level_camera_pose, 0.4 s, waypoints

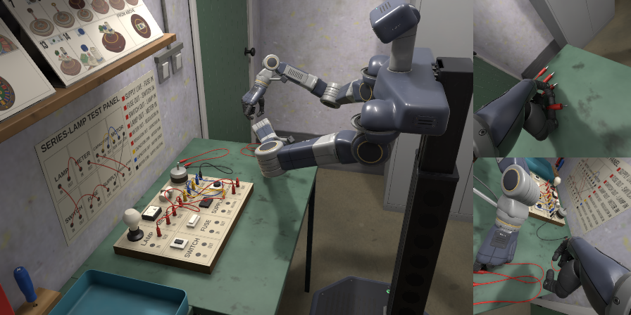R 42 713 1568, 0 100 0, -75 0 -66, 10, tips 18 29 107, 18 65 108, 6 44 75, -10 40 67, -22 39 60. L 136 879 1469, 0 100 0, -49 0 -87, 0, tips 16 -36 105, 24 -55 106, 6 -44 69, -10 -40 61, -21 -39 55. Base. Camera 874, -2 50 87, 100 5 0
R510678642500600500425500434010t500500500i500500500m500500500r500500500l500500500 L534720617500600500451500413000t500500500i500500500m500500500r500500500l500500500 B500500500

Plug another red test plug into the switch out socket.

R510678642500600500425501434010 L533712610500600500451500413000t503487494i498512493m500500497r500499496l500500498
